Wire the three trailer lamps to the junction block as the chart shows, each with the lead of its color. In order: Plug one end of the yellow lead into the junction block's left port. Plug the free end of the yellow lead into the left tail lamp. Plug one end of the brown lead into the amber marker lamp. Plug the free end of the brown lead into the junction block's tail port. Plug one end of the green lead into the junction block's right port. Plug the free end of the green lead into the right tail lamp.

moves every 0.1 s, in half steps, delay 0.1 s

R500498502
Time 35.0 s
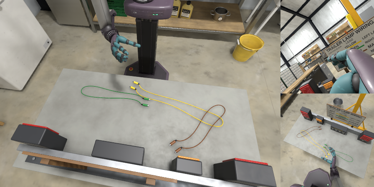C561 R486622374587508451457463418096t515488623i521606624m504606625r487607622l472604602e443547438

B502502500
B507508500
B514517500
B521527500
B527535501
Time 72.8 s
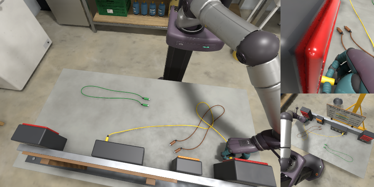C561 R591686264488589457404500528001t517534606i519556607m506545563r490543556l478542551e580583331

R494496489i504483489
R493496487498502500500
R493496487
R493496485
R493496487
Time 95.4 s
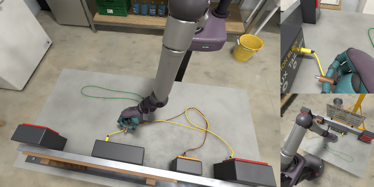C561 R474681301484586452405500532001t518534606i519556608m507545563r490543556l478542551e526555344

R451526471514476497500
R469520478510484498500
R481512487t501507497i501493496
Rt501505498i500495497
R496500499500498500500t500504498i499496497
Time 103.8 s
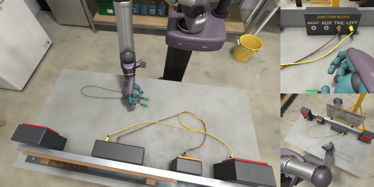C561 R491679340548583473452499412013t517527606i517567608m506543574r490540566l478540559e479557411

R521518553502462500500
R513512536502474500500
R508506521
hold
hold
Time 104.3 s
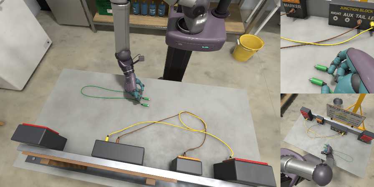C561 R495683351553584487476500403013t517527606i517567608m506543574r490540566l478540559e479557408

hold
hold
hold
R502500500
R504500497
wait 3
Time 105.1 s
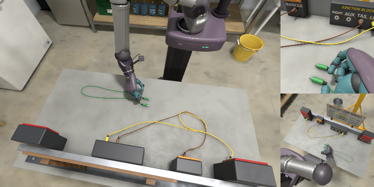C561 R496683351554584488477500403013t517527606i517567608m506543574r490540566l478540559e479557407

R508504498501500506500
R516510499502502510500
R526520497503502516500
R532528496504502520500
R530532496504502518500
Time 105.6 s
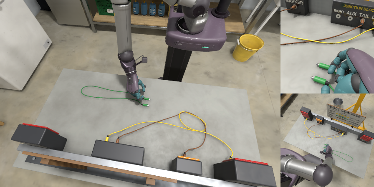C561 R498685351549587488476500403013t517527606i517567608m506543574r490540566l478540559e478558409

R526530497503502514500e482540540
R518524498e484534532
R512518500e488528521
R506516499e491522508
R502516498e492520502
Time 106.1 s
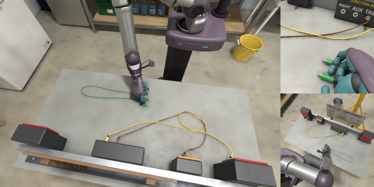C561 R502691350542590489475500403013t517527606i517567608m506543574r490540566l478540559e475565415

R499514496e494518499
R499512496e495514497
R501510494e495512497
R501508494e497510495
Re497506496
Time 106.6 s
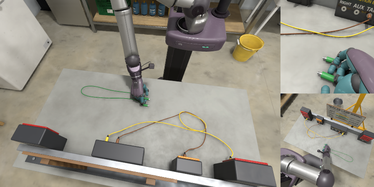C561 R501694349542590489475500403013t517527606i517567608m506543574r490540566l478540559e474568415

hold
hold
hold
R499500496t501505500i501495500
R498500492
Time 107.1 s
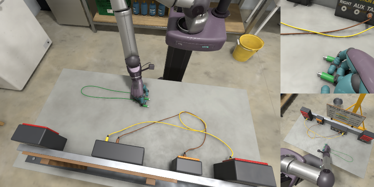C561 R501694349542590489475500403013t517527606i517567608m506543574r490540566l478540559e474569415

Ri500495500
Ri500495500
Ri500495500
Rt500501500i501495500
Rt500503500i501495500
